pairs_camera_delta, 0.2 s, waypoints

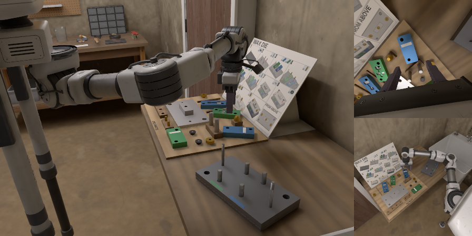R 182 -43 979, 5 90 43, -29 43 -86, 66. Base. Camera 519, -5 -90 -43

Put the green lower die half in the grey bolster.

position x=+4 y=-23 z=+50 rotation rx=+0.5 ry=+0.5 rz=+0.0 | base forward=+0 left=+0 turn_left=+0.0
